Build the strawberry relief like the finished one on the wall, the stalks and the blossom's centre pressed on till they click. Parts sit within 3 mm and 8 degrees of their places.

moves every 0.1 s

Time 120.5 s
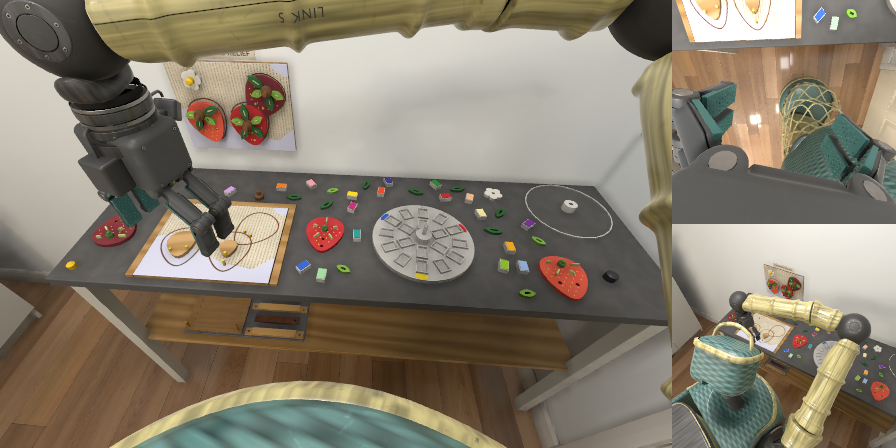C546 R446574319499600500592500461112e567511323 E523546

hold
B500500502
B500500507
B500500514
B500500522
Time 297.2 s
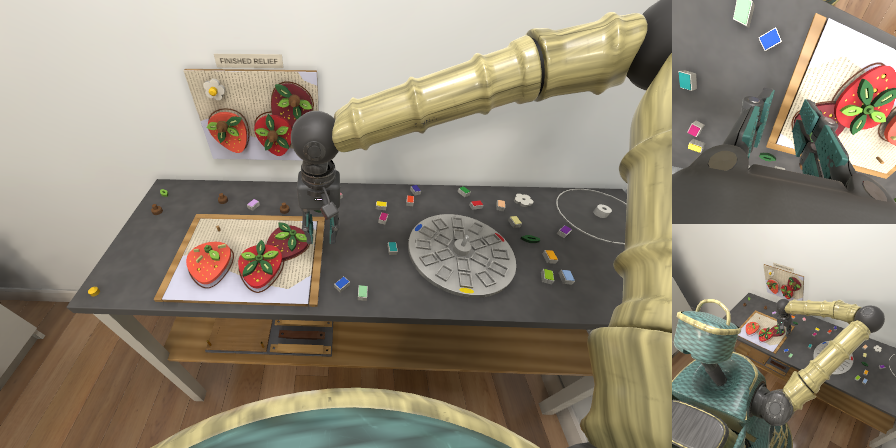C546 R492628368499600500400499505037e605529351 E492546

R569500509500527499500e561505467
R569501509500527499500e558507464
R569500509500527499500e556510461
R568499509500527499500
R568500509500527499500
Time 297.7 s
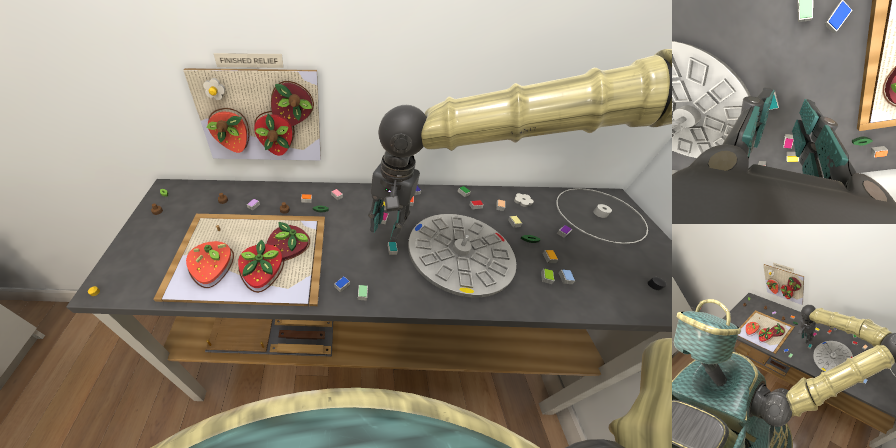C546 R530628373499600500415499553037e637534330 E492546

R569500509500527499500
R569500509500527499500e545522455
R569500509500528499500e542527455
R569500510500528499500
R569499510500527499500
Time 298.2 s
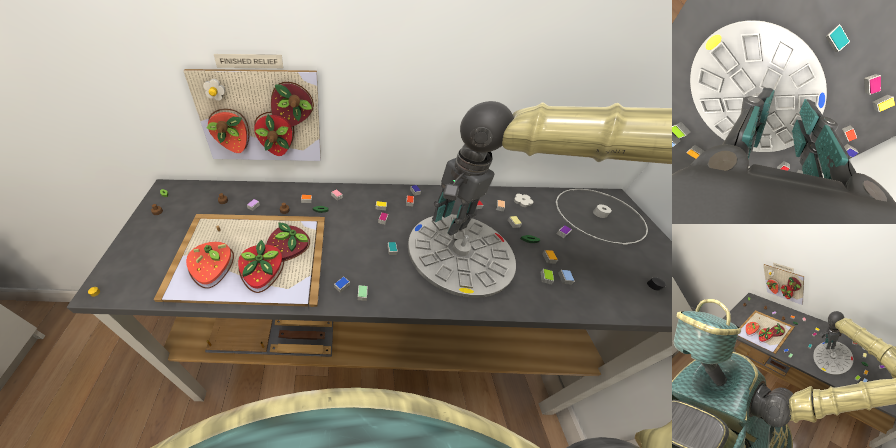C546 R567628378499600501453499588037e661547305 E492546

R569500509499527499500
R569501509500527499500
R568507510500527498500
R565516509500526498500
R557522508500522499500
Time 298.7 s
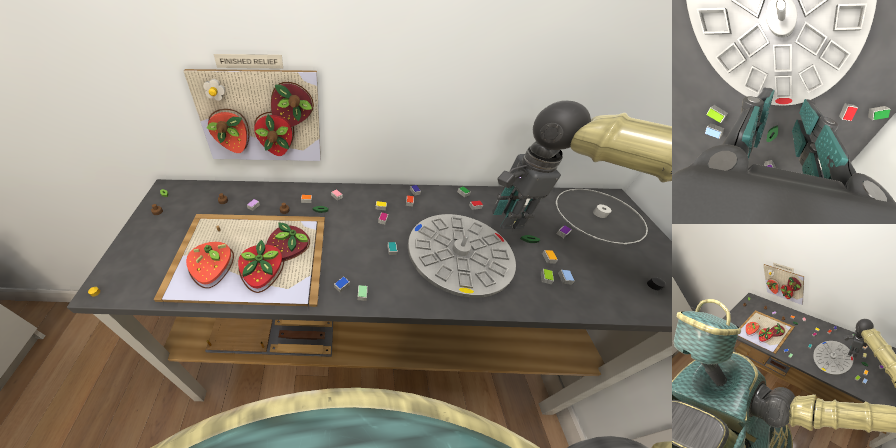C546 R604632382499600500501500600037e673562284 E492546

R546523506500518499500
R531518504500512498500
R516510503500507498500
R506504502500503499500
hold
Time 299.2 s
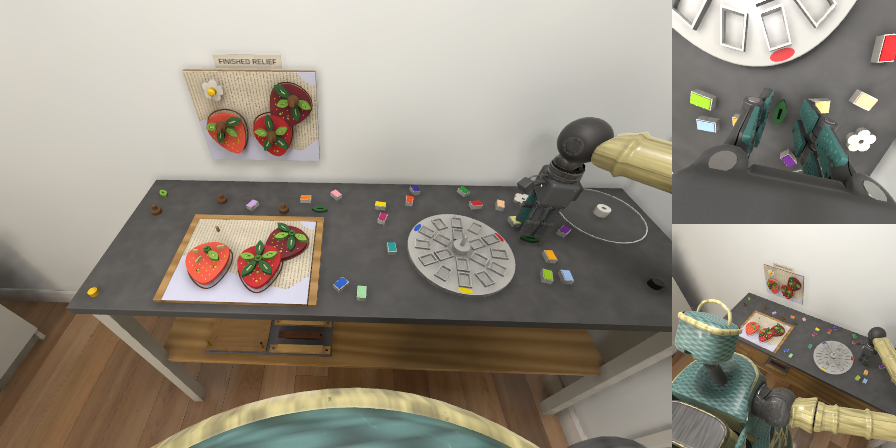C546 R618640384499600500522500598037e675568279 E492546

hold
hold
hold
hold
hold
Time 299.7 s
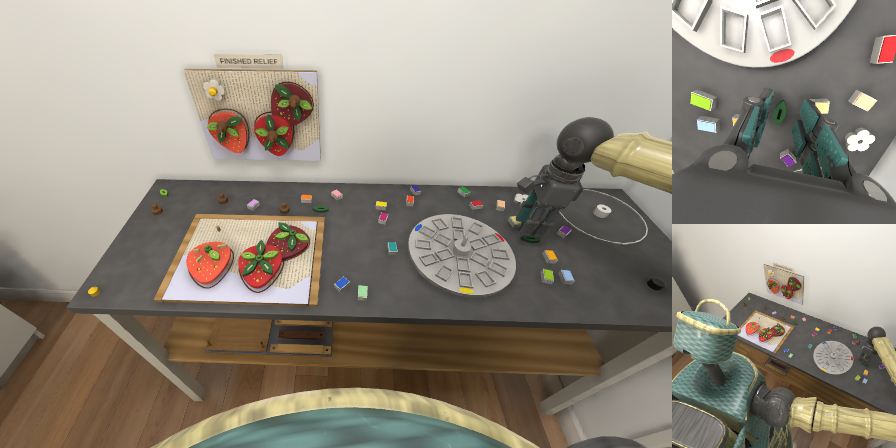C546 R619640384500600500521500598037e676568279 E492546

hold
hold
hold
hold
R498499499
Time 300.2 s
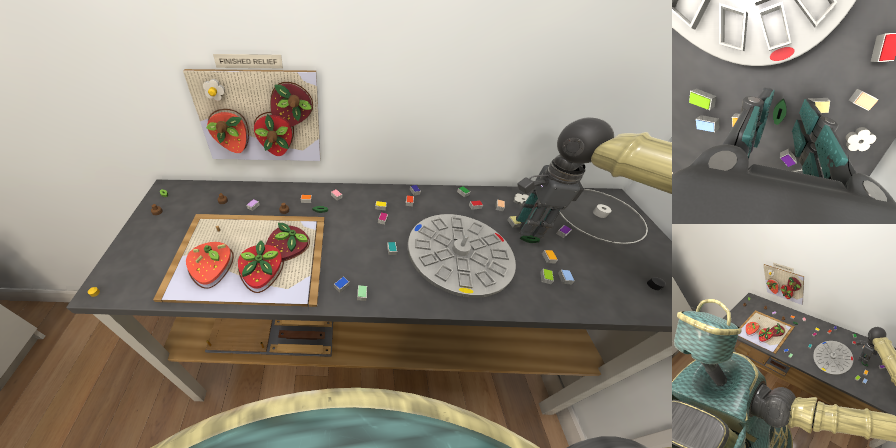C546 R619640384500600500521500598037e675568279 E492546

hold
hold
hold
R498505500
R497512499
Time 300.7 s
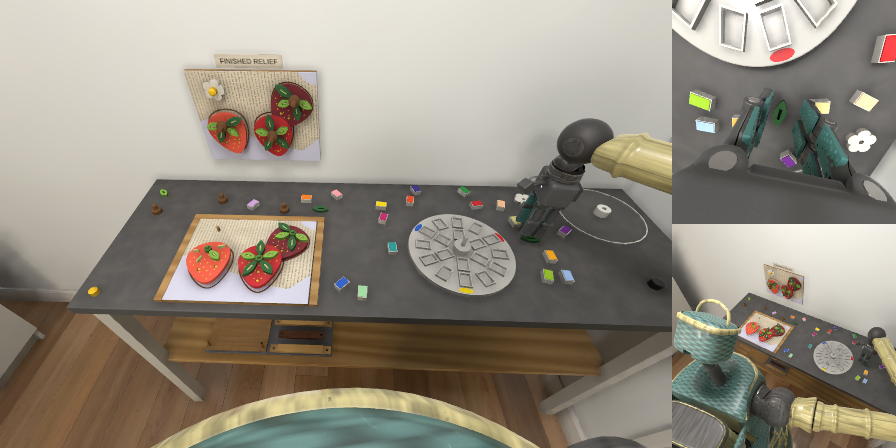C546 R619641384500600500521500598037e676568279 E492546

R497516499
R498517499
R499514500
R499510500
R499505500
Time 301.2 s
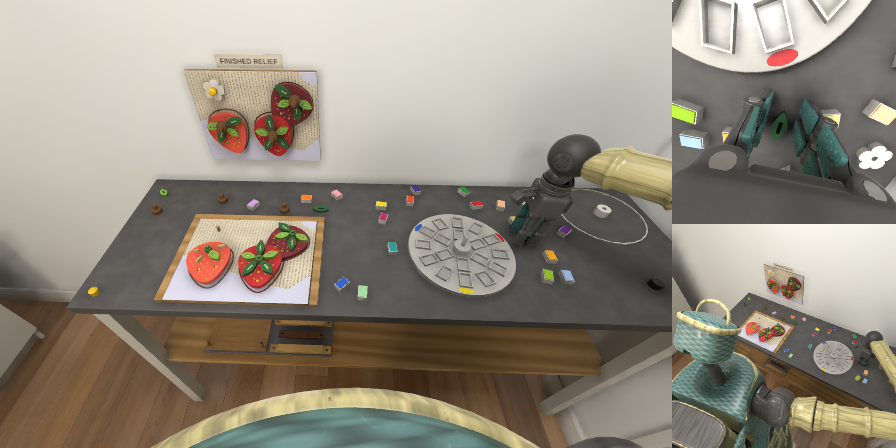C546 R618649384500600500521500598037e675568281 E492546

R499502500
hold
R500500499500499500500
R500500499500499500477
hold
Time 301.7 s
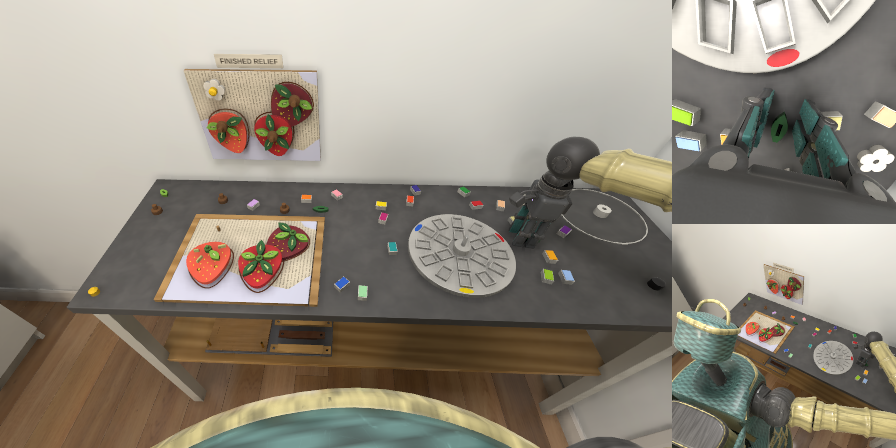C546 R618650384500600500521500598035e675568281 E492546

hold
hold
hold
R499500500500500500493
R499500500500500500504
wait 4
R499494500
R499487500
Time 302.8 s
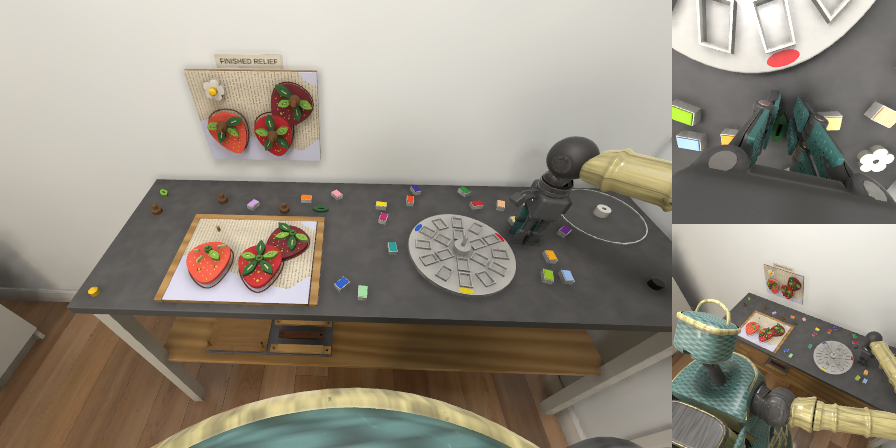C546 R618649384500600500521500598020e675568280 E492546

R500478500
R498471499
R491467499500496500500
R482467499500490500500
R465472498500480499500
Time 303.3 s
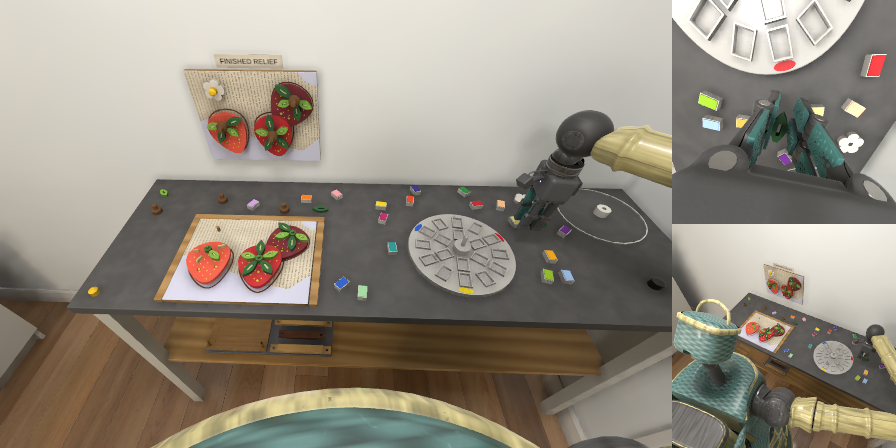C546 R614634384499600500514500599020e675566280 E492546

R449477496500472499500e490478523
R438486496499466500500e485475532
R433494496499463501500
R432498495500462501500
R433499495500462501500
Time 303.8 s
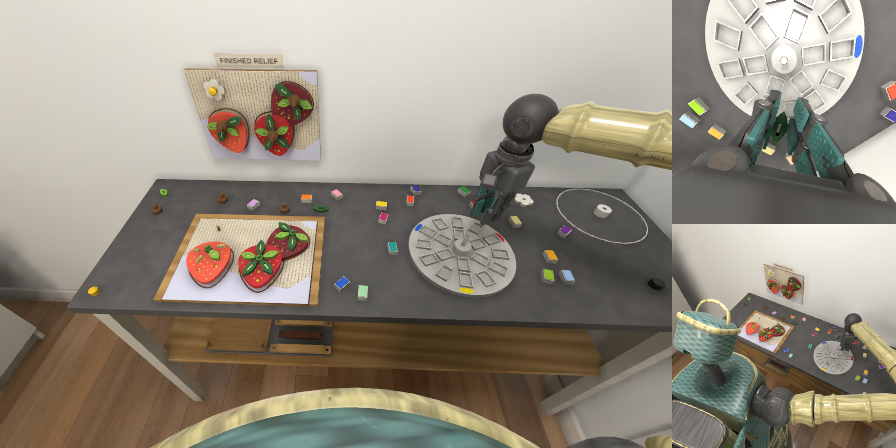C546 R583627382501600500453500588020e667551297 E492546

R433500495500462501500
R432500496500462501500e466476544
R431500496499462501500e463480545
R432500496499461501500e459482545
R433501496500462501500e457484543
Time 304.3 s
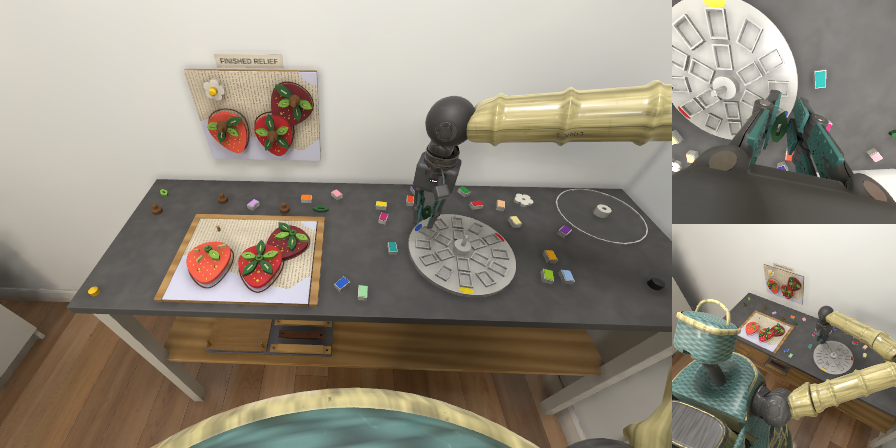C546 R546627379501600500406501534020e646538322 E492546

R432500496500462501500e454487542
R432500495500462501500e450489541
R431500496500462501500e448492539
R432500496500462501500e447495537
R433500496500462501500e445500535
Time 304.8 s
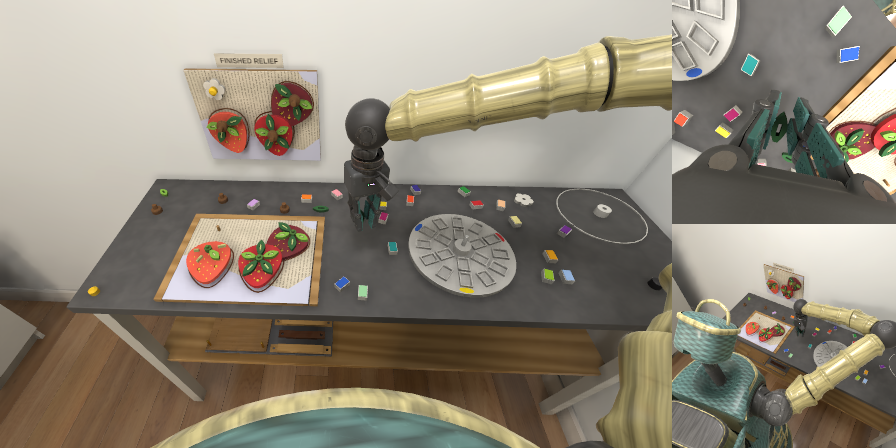C546 R509627377501600500407501464020e618532344 E492546

R432500496500462501500
R432500496500462501500
R432500497500462501500
R432500496500462501500
R432501496500462501500e440511521
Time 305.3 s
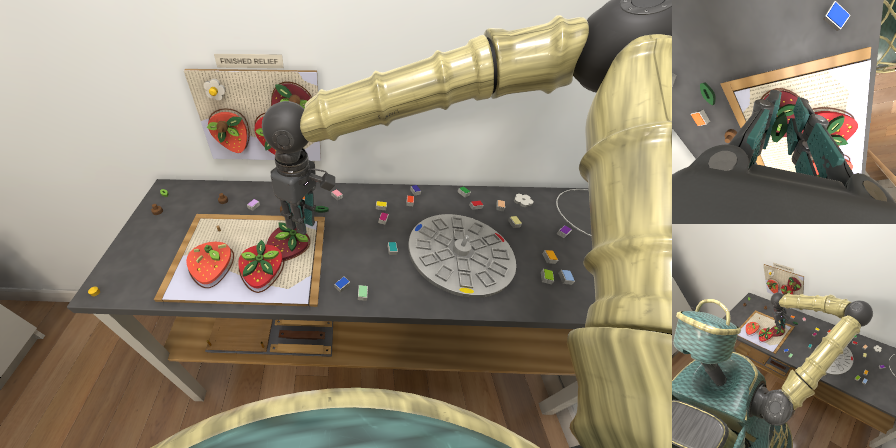C546 R473627374501600500453500411020e586533360 E492546

R432502496500462501500e440515519
R434507497500463501500e441517516
R439513497500465501500e443520513
R450519497500472500500
R463519499501479501500
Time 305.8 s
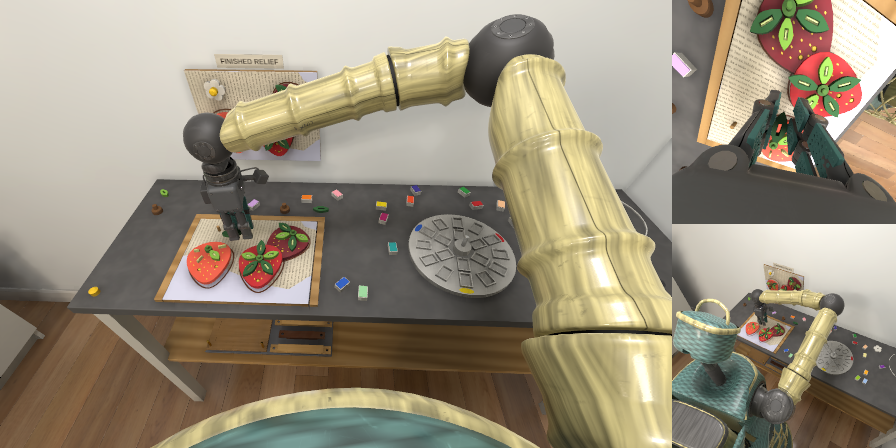C546 R440633372501600499516499401020e555542368 E492546

R477514500501487501500
R489508500500494501500
R496503501500498501500
hold
hold
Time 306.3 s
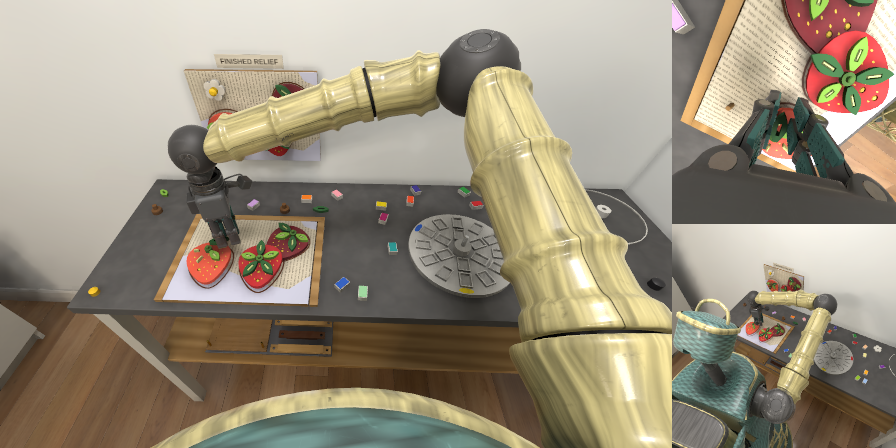C546 R433637372500600500529500404020e549546369 E492546

hold
hold
hold
hold
hold
hold
R501500500
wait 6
R500502499500499500500
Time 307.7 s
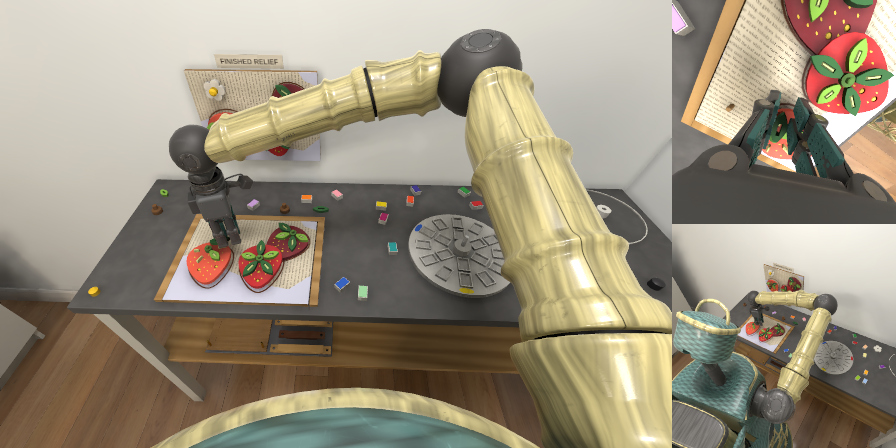C546 R433637372500600500529500404020e549546369 E492546

R500504499
R500506500
R500506500
R500505500
R500504500
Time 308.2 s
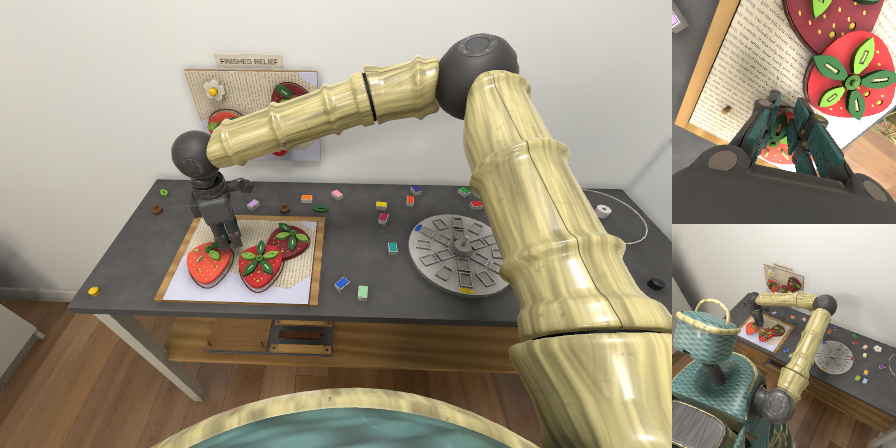C546 R434640372500600500530500405020e549547369 E492546

R500504500
R500504499
R500504499
R500504500
R500503500
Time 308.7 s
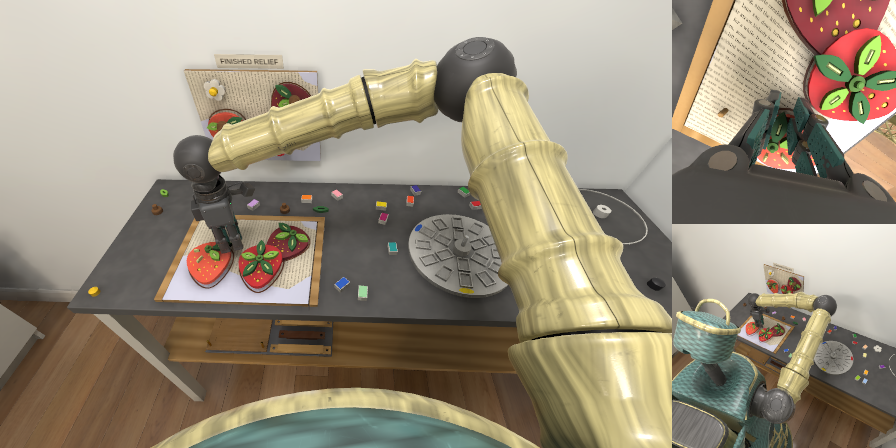C546 R434642372500600500530500405020e549548369 E492546

hold
hold
R500500500500500500510
R500500500500500500505
hold
hold
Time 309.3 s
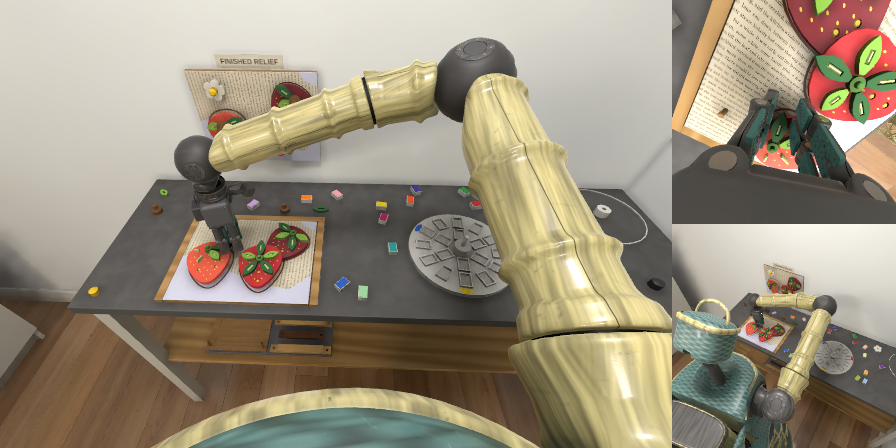C546 R434642372499600500530500405025e549548369 E492546

R500497500
R500492500
R500486500
R500480500
R504480501500500499540
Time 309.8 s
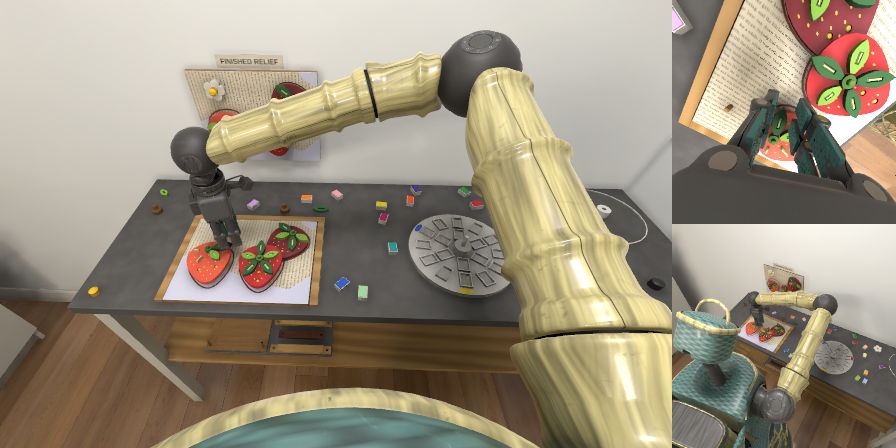C546 R434637372499600500530500405025e550545369 E492546

R511486502500500499540
R526493506500500500540
R544497511500499500527
R557499514e556500495
R564500515e562503492
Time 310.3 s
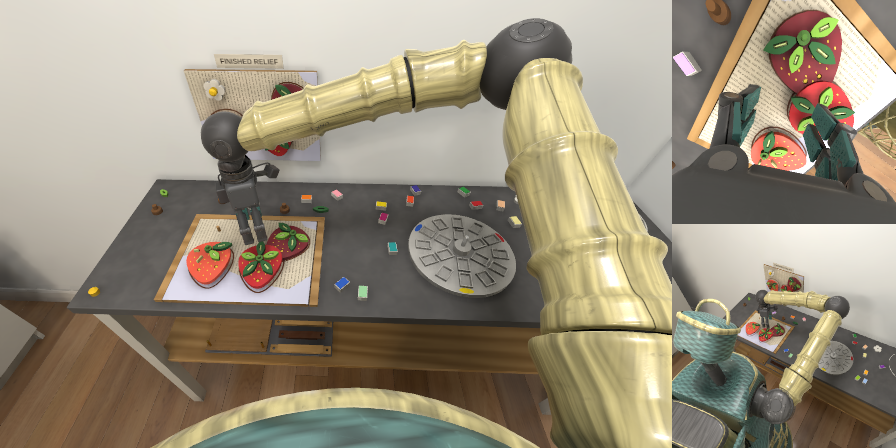C546 R451632376500600501531501405068e567542367 E492546

R567500516e565502488
R567499516e563502485
R567500516500499500500
R568501517
R568500517
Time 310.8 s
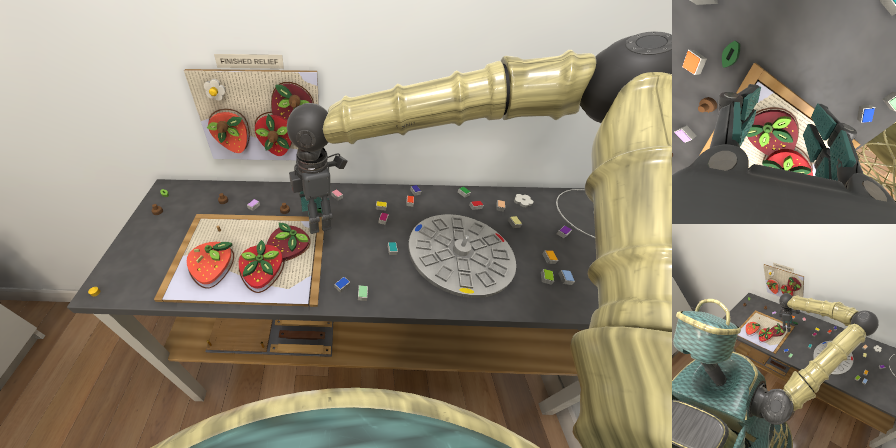C546 R488633385499600501532501405068e602544357 E492546

R567499516499499499500e554507474
R566499516e552509472
R567500517e550509470
R567500517e546508469
R567500516e543509468
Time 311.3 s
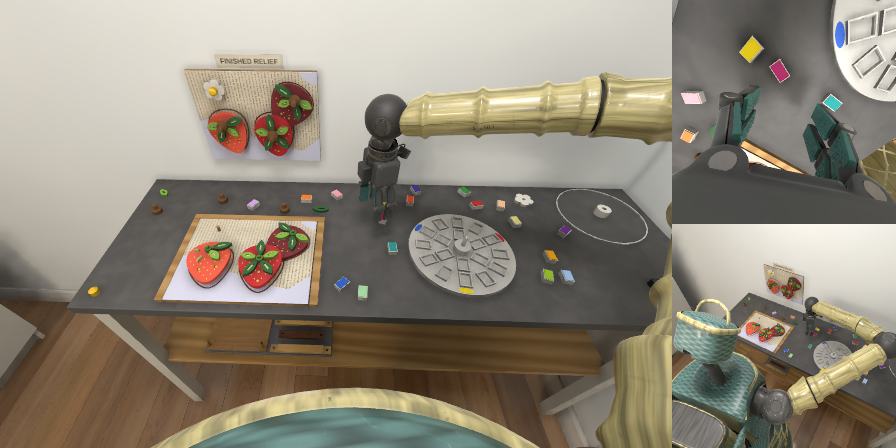C546 R525633394499600500533500405068e631549341 E492546

R567500517500499499500e539510468
R567499517e536510468
R567499516e533510468
R567499517e529511470
R566500517500499499500
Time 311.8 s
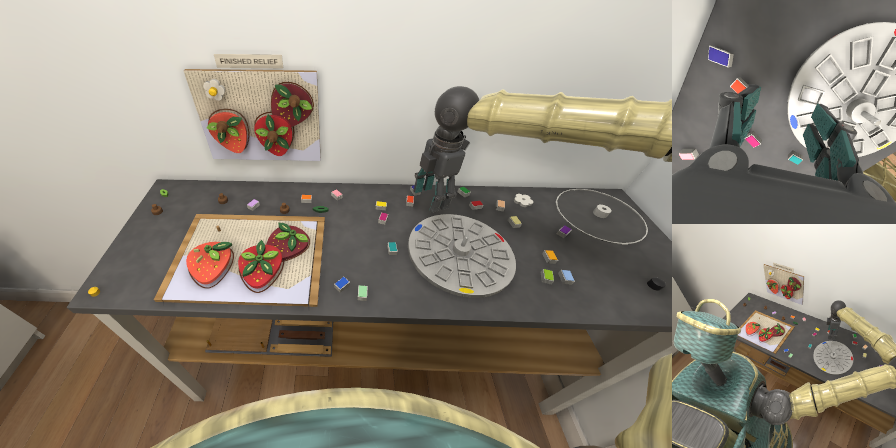C546 R562632403499600500534500406068e651555323 E492546

R566500517
R566500516
R567499517
R567499517500499499500
R567499517e512510483
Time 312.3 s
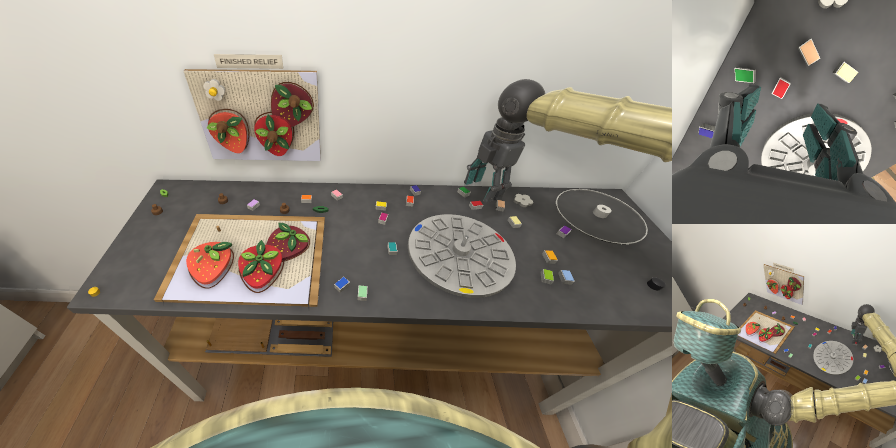C546 R599633412499600500535500406068e661559310 E492546

R565502517
R562507516
R553511514
R543515511
R529514508501499499500
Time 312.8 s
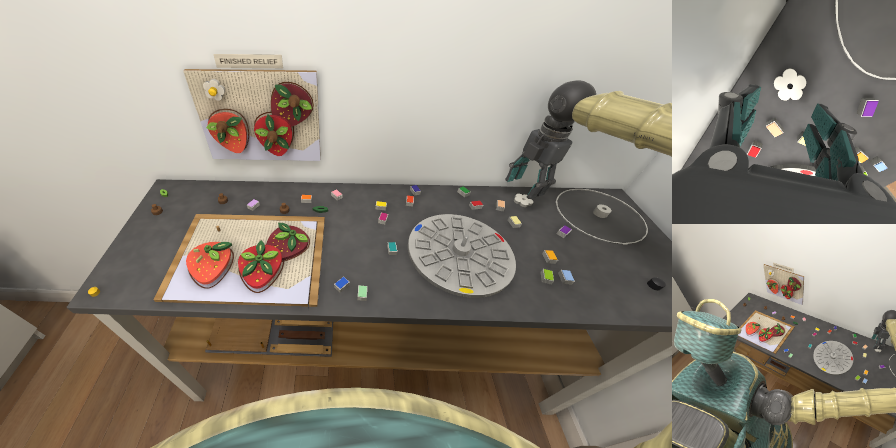C546 R631638420499600499535500406068e664563305 E492546

R514509505
R504503503
hold
hold
hold
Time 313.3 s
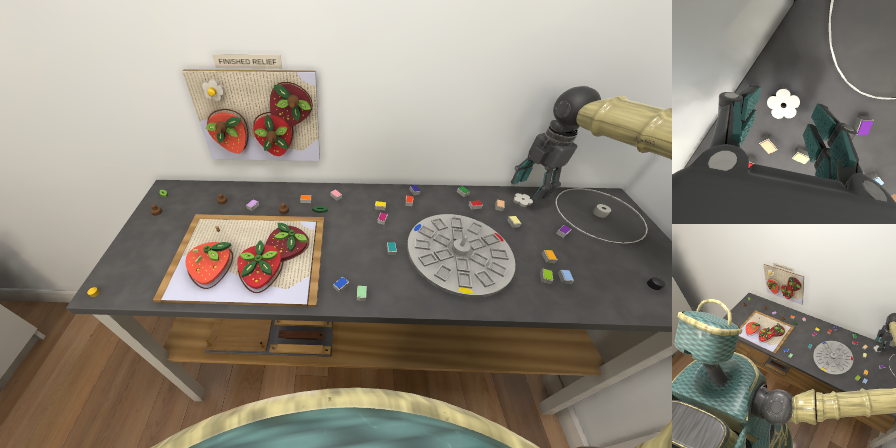C546 R635640421500600500536500407068e663564305 E492546

hold
R499499499
hold
hold
hold
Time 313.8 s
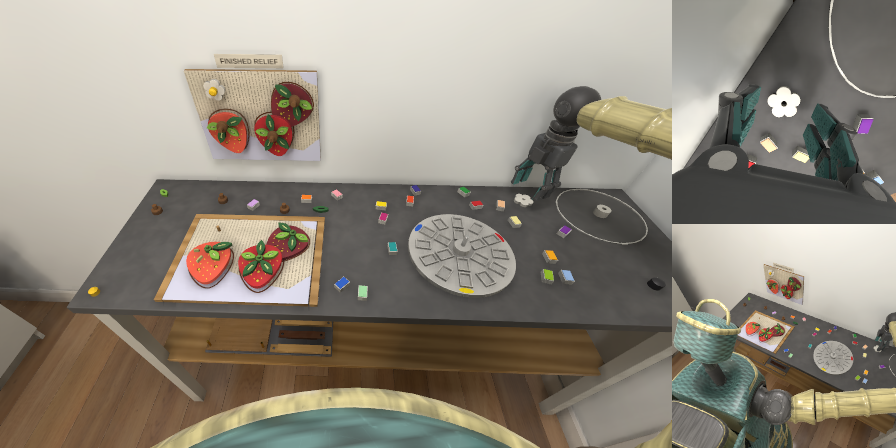C546 R635640421500600500536500407068e664564305 E492546

R500506500
R498512499
R497516499500499500500
R498517499
R499514499
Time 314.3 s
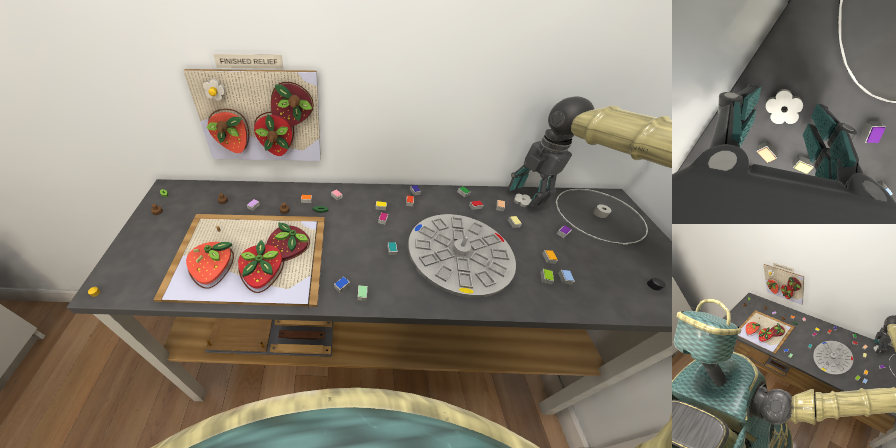C546 R635647421500600500537500407068e664566306 E492546

R499510499
R499506499
hold
R500500499
R500500500500500500473
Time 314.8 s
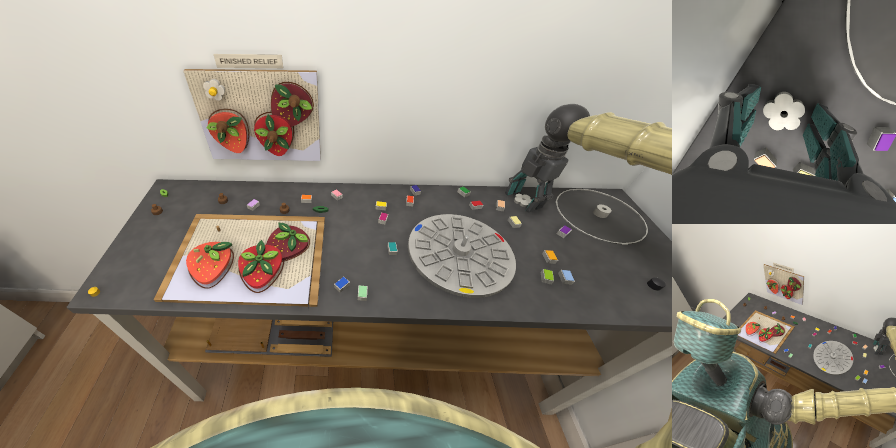C546 R635650421500600500537500407068e664566306 E492546

hold
R499499500
hold
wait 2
R499500499500500500493
R499499499
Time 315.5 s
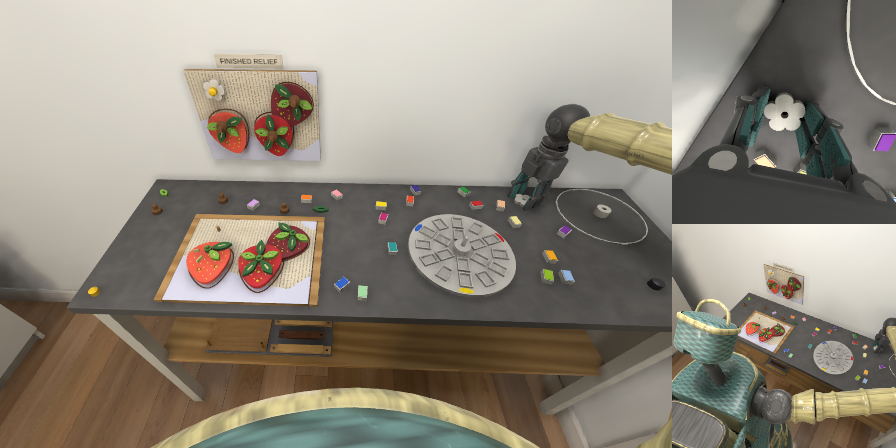C546 R635650421500600500537500407046e664566306 E492546

R499494499
R499488500
R499478500
R498471500
R491470499500499500500
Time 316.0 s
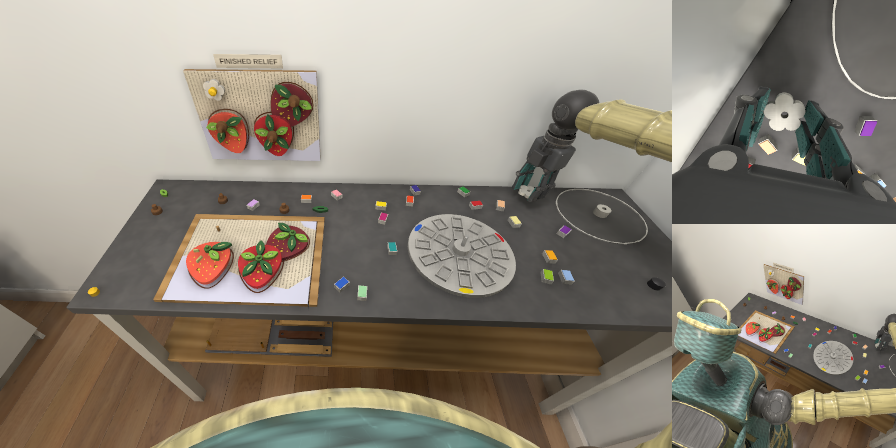C546 R635642421500600500537501407046e664564305 E492546

R480476497
R463484495499497499500e497497504
R447492493500496499500
R436497491500495500500
R431498491500495501500
